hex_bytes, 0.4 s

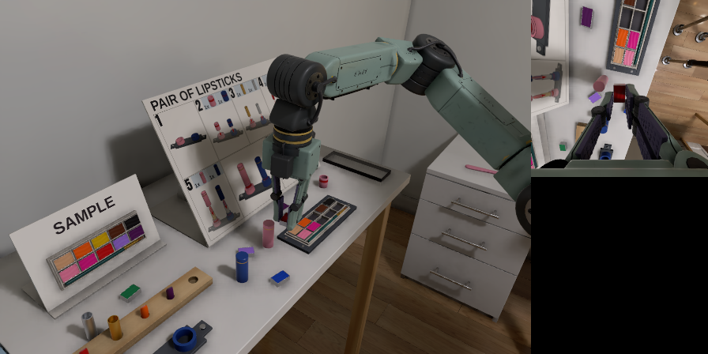R 48 434 610, -1 100 0, 90 1 -44, 19. Base. Camera 529, 1 51 86, 100 -2 0

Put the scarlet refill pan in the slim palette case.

C6291191D7FD8029F3DF9800800800
